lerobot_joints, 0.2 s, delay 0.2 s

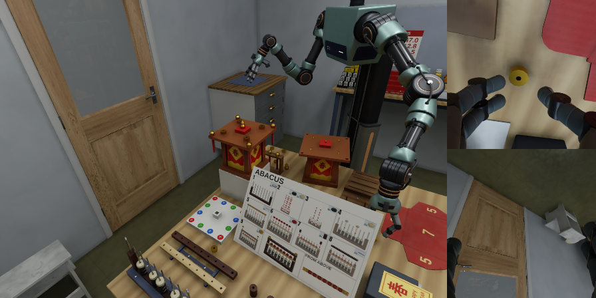R joints 16 1 125 0 -107 -90, 541 -238 378, 56 0 -83, 0 100 0, 126, tips 0 -75 146, 12 74 147, -12 74 147. L joints -18 56 51 69 -42 -71, 253 734 49, 13 19 -97, -82 57 0, 34, tips 0 26 146, 12 -25 147, -12 -25 147. Torso joints 935. Base. Camera 792 1291 795, -3 -86 -52, -99 9 -8
{"right_j1.pos": 16.0, "right_j2.pos": 0.5, "right_j3.pos": 125.5, "right_j4.pos": 0.4, "right_j5.pos": -107.0, "right_j6.pos": -89.6, "right_grip.pos": 100, "right_thumb_x.pos": 0.0, "right_thumb_y.pos": -74.9, "right_thumb_z.pos": 145.6, "right_index_x.pos": 11.5, "right_index_y.pos": 73.7, "right_index_z.pos": 146.7, "right_middle_x.pos": -11.5, "right_middle_y.pos": 73.7, "right_middle_z.pos": 146.7, "left_j1.pos": -17.9, "left_j2.pos": 56.2, "left_j3.pos": 51.1, "left_j4.pos": 69.0, "left_j5.pos": -42.5, "left_j6.pos": -70.7, "left_grip.pos": 27, "left_thumb_x.pos": 0.0, "left_thumb_y.pos": 26.1, "left_thumb_z.pos": 145.5, "left_index_x.pos": 11.5, "left_index_y.pos": -25.1, "left_index_z.pos": 146.8, "left_middle_x.pos": -11.5, "left_middle_y.pos": -24.8, "left_middle_z.pos": 146.8, "t1.pos": 934.6, "forward.pos": 0.0, "left.pos": 0.0, "turn_left.pos": 0.0}

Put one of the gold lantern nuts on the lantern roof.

{"right_j1.pos": 16.0, "right_j2.pos": 0.5, "right_j3.pos": 125.4, "right_j4.pos": 0.4, "right_j5.pos": -107.1, "right_j6.pos": -89.7, "right_grip.pos": 100, "right_thumb_x.pos": 0.0, "right_thumb_y.pos": -74.9, "right_thumb_z.pos": 145.6, "right_index_x.pos": 11.5, "right_index_y.pos": 73.6, "right_index_z.pos": 146.8, "right_middle_x.pos": -11.5, "right_middle_y.pos": 73.6, "right_middle_z.pos": 146.8, "left_j1.pos": -16.0, "left_j2.pos": 54.9, "left_j3.pos": 49.0, "left_j4.pos": 68.2, "left_j5.pos": -42.5, "left_j6.pos": -72.3, "left_grip.pos": 27, "left_thumb_x.pos": 0.0, "left_thumb_y.pos": 26.4, "left_thumb_z.pos": 145.6, "left_index_x.pos": 11.5, "left_index_y.pos": -24.8, "left_index_z.pos": 147.1, "left_middle_x.pos": -11.5, "left_middle_y.pos": -24.6, "left_middle_z.pos": 147.1, "t1.pos": 934.5, "forward.pos": 0.0, "left.pos": -0.1, "turn_left.pos": 0.0}
